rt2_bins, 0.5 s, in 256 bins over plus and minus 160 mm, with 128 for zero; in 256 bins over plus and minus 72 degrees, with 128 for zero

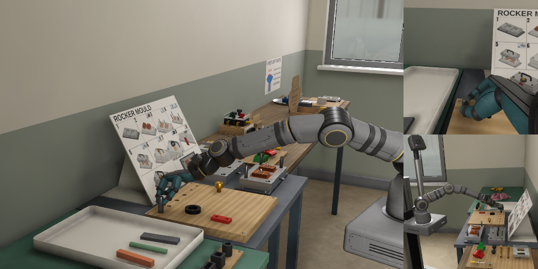R 617 423 36, 2 67 -74, 100 -4 0, 4, tips 13 26 104, 13 50 105, 6 37 61. Base. Camera -260 1368 557, 60 -76 -25, -78 -62 2

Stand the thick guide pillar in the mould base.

0 122 108 168 128 130 121 255 128 129 128 128 127 128 128 128 125 128 128 128
